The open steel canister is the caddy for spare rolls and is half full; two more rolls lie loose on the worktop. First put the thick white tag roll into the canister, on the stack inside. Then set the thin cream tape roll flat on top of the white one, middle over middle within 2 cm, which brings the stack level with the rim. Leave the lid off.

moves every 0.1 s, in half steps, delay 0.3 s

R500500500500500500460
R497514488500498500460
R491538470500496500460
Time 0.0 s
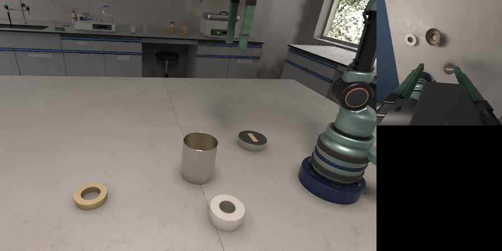C529 R532529413500600500481500598080

R485562450500494500460
R484578439500492500460
R486584433500492500500
R489586430500492500500
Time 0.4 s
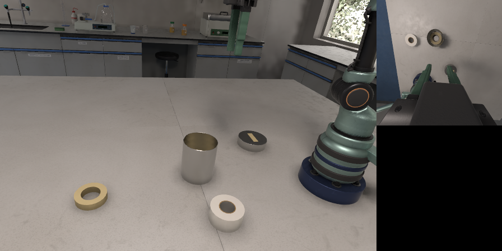C529 R531534409500600500479500598026

R490588429500492500500
R493588428500490500500
R497588429500490500500
R500588432499492502500
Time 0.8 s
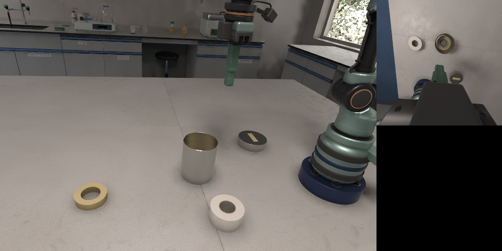C529 R528552395500600500474500596000

R502588433499492502500
R505588432499492502500
R507590432500492500500
R509590433500492500500
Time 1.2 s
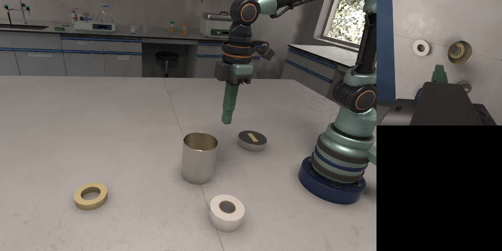C529 R528570380500600500468500595000

R511592437500492500500
R513594441499492502500
R511586453
R509570469499496502500
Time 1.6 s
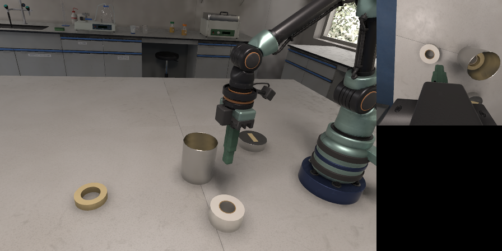C529 R529589366501600500462500593000

R505544484
R502518494
hold
R500500500
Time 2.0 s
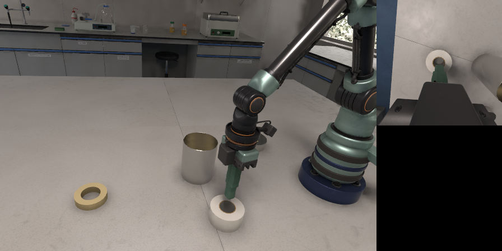C529 R531606357500600500458500591000

hold
R499510502
R499524504500502500500
R501536506
R502542504
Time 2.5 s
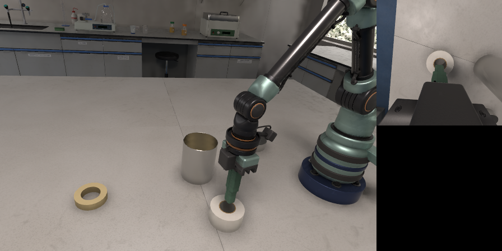C529 R531608357500600500458500591000

R499538502
R498528499
R500518500
R500510500500500500527
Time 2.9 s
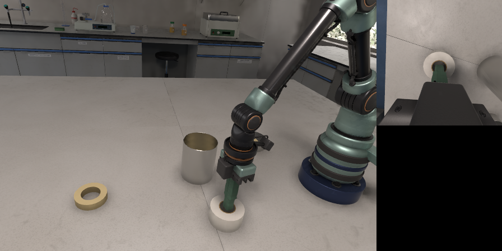C529 R531615358500600500459500591000

R500506500
hold
hold
hold
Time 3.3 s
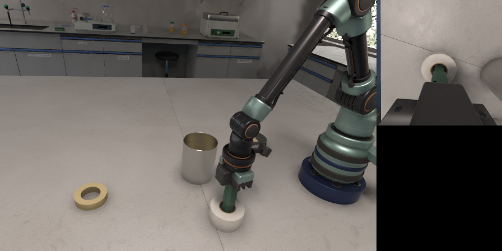C529 R531618358500600500459500591012

R500504500
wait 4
R500476500
R498444503
R493416509500504500500
R488404519500508500500
R480402532500512500500
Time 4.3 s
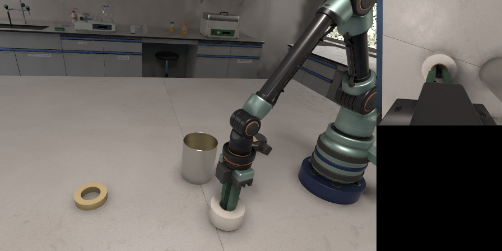C529 R531615358500600500459500591015

R473410545500516500500
R466422560500520500500
R463436573501524498500
R463452586501526498500
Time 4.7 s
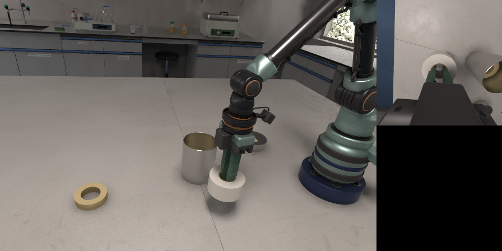C529 R528596363500600500465500594015

R464464594500528500500
R469480598500528500500
R473496596500528500500
R481510579500524500500
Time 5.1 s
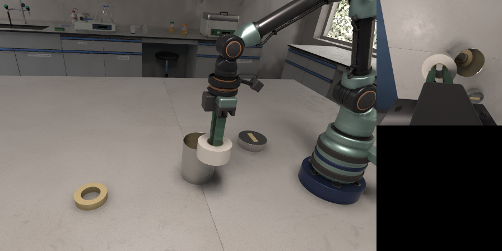C529 R521583379500600500482500598016

R488518557500518500500
R495514529
hold
hold
